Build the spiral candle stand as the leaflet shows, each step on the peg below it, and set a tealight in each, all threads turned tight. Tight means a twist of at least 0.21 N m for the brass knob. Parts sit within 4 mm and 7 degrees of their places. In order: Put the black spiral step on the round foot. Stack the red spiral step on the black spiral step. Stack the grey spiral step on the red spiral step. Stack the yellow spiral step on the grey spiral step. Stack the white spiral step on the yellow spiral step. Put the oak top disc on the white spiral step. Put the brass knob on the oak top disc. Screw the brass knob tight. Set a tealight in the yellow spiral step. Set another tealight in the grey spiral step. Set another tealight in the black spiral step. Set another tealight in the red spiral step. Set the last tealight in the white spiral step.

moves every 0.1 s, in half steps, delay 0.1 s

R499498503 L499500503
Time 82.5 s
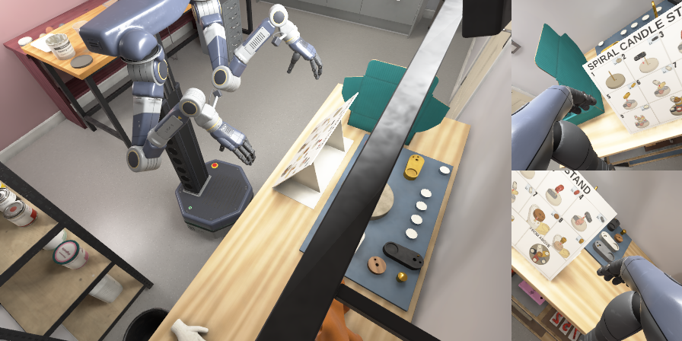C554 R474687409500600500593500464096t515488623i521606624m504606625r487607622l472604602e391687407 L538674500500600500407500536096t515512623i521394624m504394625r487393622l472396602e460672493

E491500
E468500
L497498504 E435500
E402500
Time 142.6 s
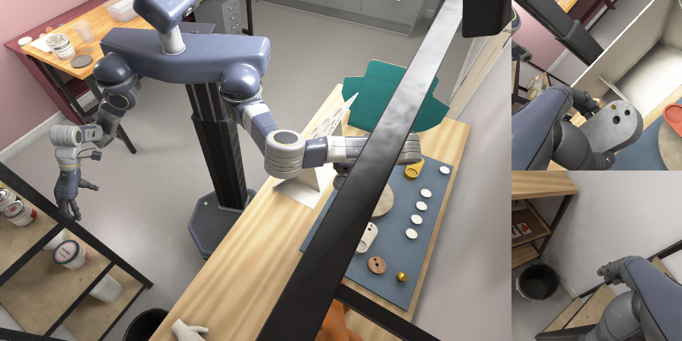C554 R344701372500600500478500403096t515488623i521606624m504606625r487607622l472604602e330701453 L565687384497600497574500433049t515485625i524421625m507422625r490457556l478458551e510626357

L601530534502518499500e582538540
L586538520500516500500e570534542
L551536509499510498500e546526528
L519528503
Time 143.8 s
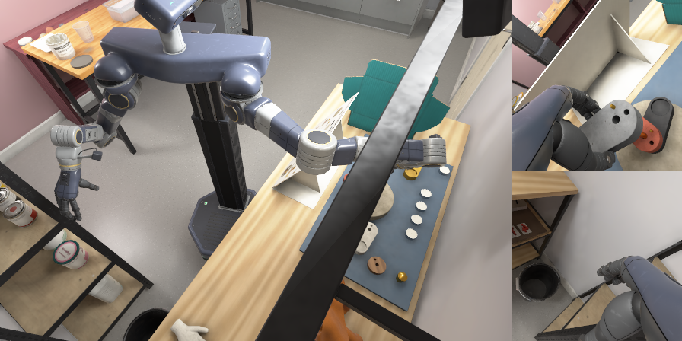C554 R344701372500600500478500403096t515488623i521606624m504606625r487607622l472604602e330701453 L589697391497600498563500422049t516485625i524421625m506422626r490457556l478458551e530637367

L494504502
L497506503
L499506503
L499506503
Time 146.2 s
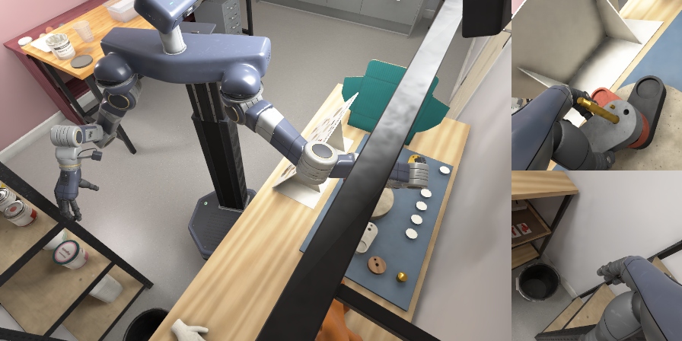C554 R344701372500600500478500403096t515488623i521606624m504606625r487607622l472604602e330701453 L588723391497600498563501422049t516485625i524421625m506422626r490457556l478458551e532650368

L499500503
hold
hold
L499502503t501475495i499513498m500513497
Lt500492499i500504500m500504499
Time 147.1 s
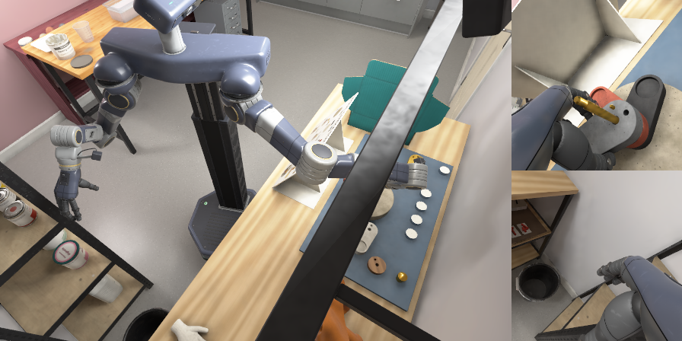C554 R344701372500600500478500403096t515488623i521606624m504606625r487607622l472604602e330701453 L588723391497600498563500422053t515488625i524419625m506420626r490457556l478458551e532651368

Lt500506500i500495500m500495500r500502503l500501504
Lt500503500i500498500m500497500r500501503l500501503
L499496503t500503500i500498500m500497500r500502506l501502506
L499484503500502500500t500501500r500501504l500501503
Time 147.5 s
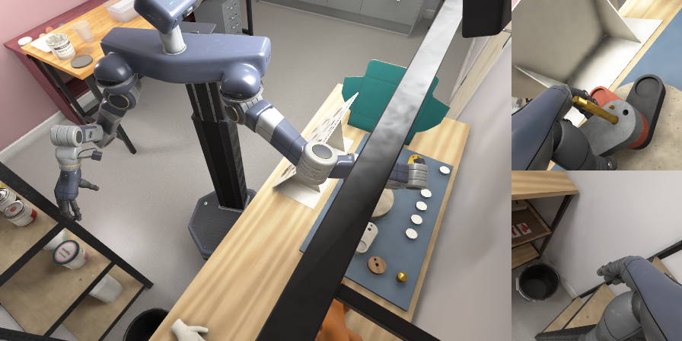C554 R344701372500600500478500403096t515488623i521606624m504606625r487607622l472604602e330701453 L588724391497600498563500422062t515492625i524415625m506415626r490458558l478459554e532651368

L502466506498506501500t500502500i500497500m500497500l500500503
L514444512499518503500i500498500r500500502l500500502e498472496
L527428519497534503500r500500502l501501502e498464496
L537426526496548506500r500500502l501500501e497464499
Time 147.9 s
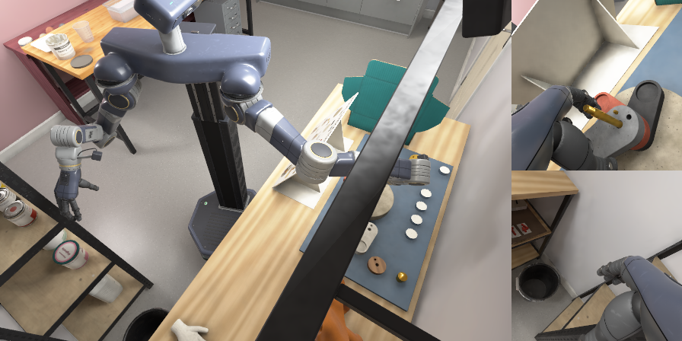C554 R344701372500600500478500403096t515488623i521606624m504606625r487607622l472604602e330701453 L589719392496600498560500420066t515494625i524413625m506413626r490459562l478460557e532648367

L543430530497556508500r500500502l500500501e498468501
L547436530499558507500l500500501e503474503
L549440529499560507500e499474503
L547444530499562509500e502474504
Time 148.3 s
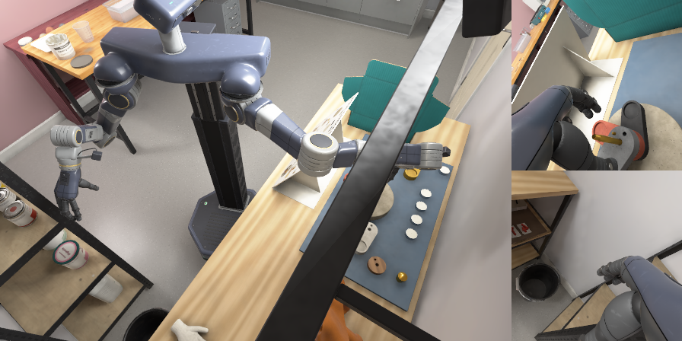C554 R344701372500600500478500403096t515488623i521606624m504606625r487607622l472604602e330701453 L599701398489599498521500402067t515494625i524412625m506412626r490459565l478461559e532640368

L545450531501560508500
L547456530501560508500e499490503
L547462530501560508500
L546472528503560507500
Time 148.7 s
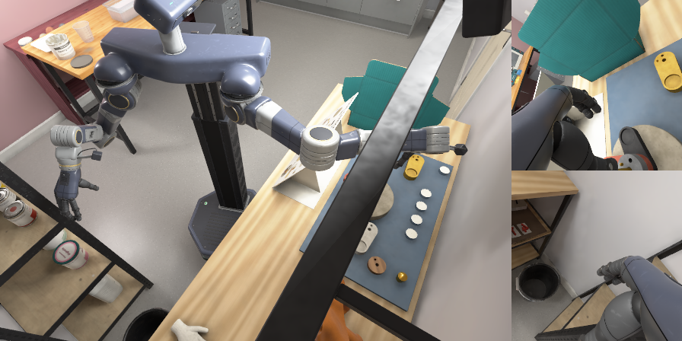C554 R344701372500600500478500403096t515488623i521606624m504606625r487607622l472604602e330701453 L610690404483598505475500403067t515494625i524412625m506412626r490459566l479461560e533636369

L545482529505560507500
L545492529505560507500e503484507
L545502529507560506500e504482509
L545516529506562504500
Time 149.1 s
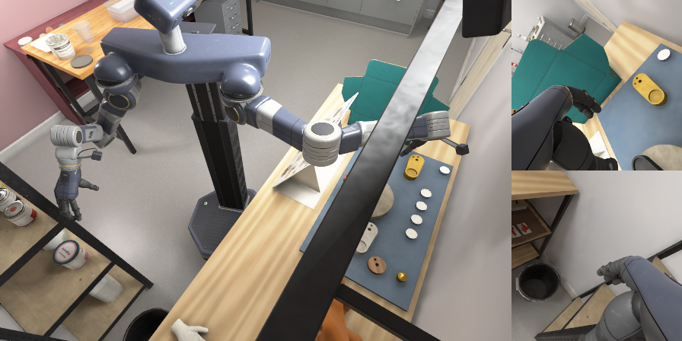C554 R344701372500600500478500403096t515488623i521606624m504606625r487607622l472604602e330701453 L620686411481597516434500424067t515494625i524412625m506412626r490459566l479461560e534633371

L544530527506562504500
L544544527508560503500
L542558528508560503500e523494529
L543570530507560501500e530490542
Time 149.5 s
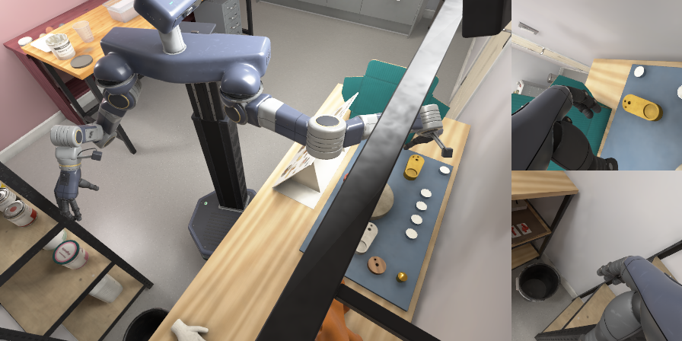C554 R344701372500600500478500403096t515488623i521606624m504606625r487607622l472604602e330701453 L629691416487595527410500457067t515494625i524412625m506412626r490459566l479461560e537632375

L543580530506562500500
L540590529508562499500
L540596529508560499500e549526575
L540598529506560498500e547532593
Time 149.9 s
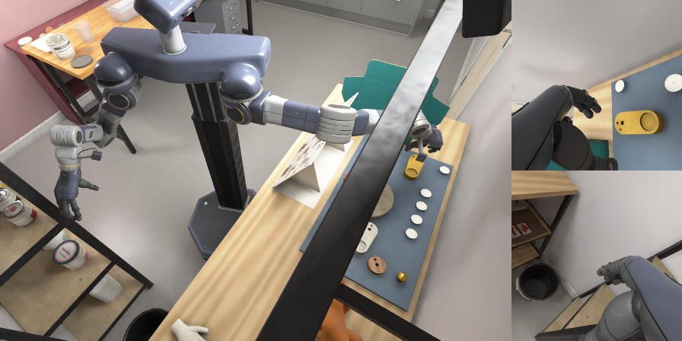C554 R344701372500600500478500403096t515488623i521606624m504606625r487607622l472604602e330701453 L641709423502593538400499508067t515494625i524412625m506412626r490459566l479461560e546631386

L540596529505558496500e544548601
L534576525505546496500e532554586
L523556519503534497500e520552563
L510532509498520496500e506536534
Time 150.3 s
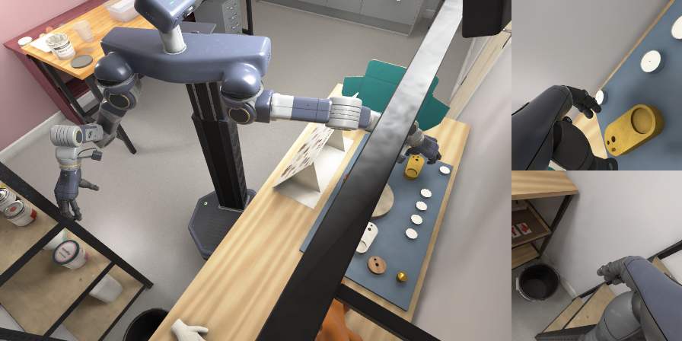C554 R345701372500600500478500403096t515488623i521606624m504606625r487607622l472604602e330701453 L650729429519590539412499547067t515494625i524412625m506412626r490459566l479461560e555642405

L501512502e503516512
Le501504502
hold
L498498501500500500500
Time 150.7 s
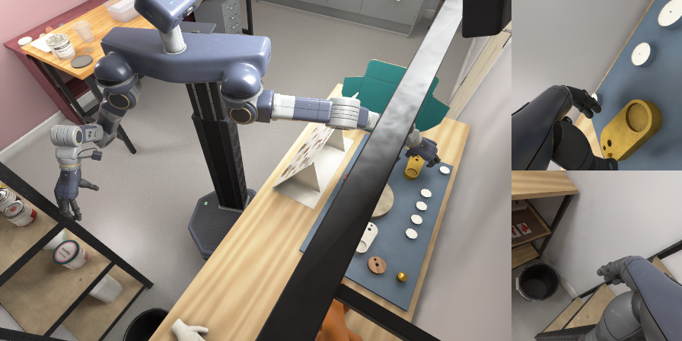C554 R344702372500600500478500403096t515488623i521606624m504606625r487607622l472604602e330702453 L652733430524590537416500554067t515494625i524412625m506412626r490459566l479461560e556646409

L498500501
L498508501
L498516501
L498526501
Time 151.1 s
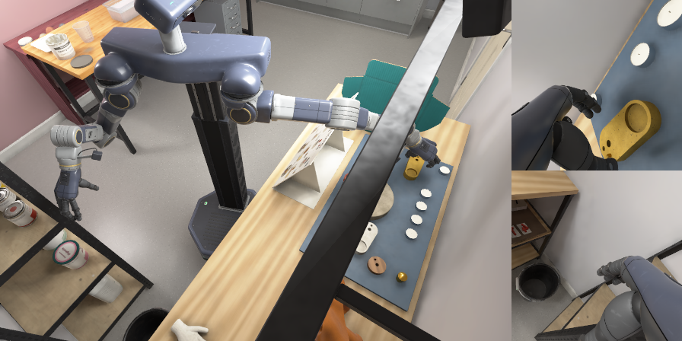C554 R344701372500600500478500403096t515488623i521606624m504606625r487607622l472604602e330701453 L652734430524590537416500554067t515494625i524412625m506412626r490459566l479461560e556647409

L498532501e497540499
L498532501e494542496
L497528499e495536498
L498522501e496530502
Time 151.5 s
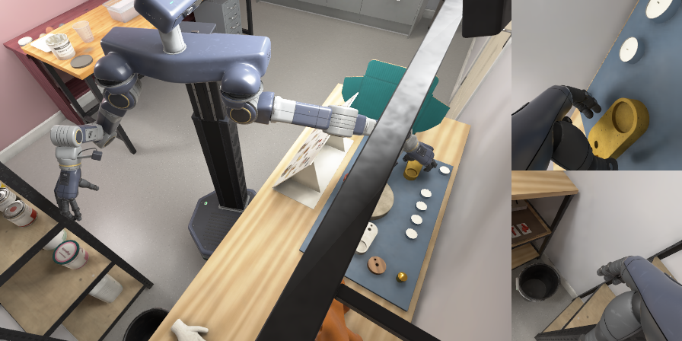C554 R344701372500600500478500403096t515488623i521606624m504606625r487607622l472604602e330701453 L652740430524590537416500554067t515494625i524412625m506412626r490459566l479461560e555655409

L499514503e497522503
L499504503
hold
hold
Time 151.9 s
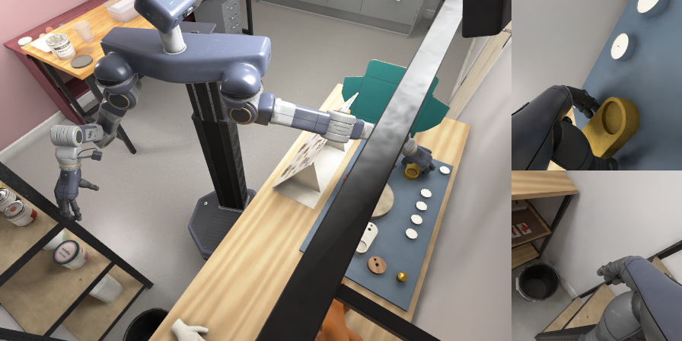C554 R344701372500600500478500403096t515488623i521606624m504606625r487607622l472604602e330701453 L652744430524590537416500554067t515494625i524412625m506412626r490459566l479461560e555659409

Lt500497500i500503500m500503500
Lt500496500i500505500m500505500
Lm500505500
L499500503t499496500i500505500m500505500
Lt499496500i500505500m500505500
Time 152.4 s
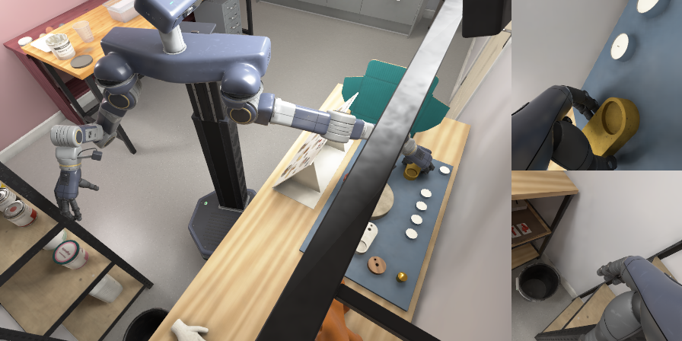C554 R344701372500600500478500403096t515488623i521606624m504606625r487607622l472604602e330701453 L652744430524590537416500554059t515491625i524417625m506417626r490459566l479461560e555659409

Lt500496500i500505500m500506500
Lt500501500i500505500m500506500
Li500505500m500501500
Li500505500
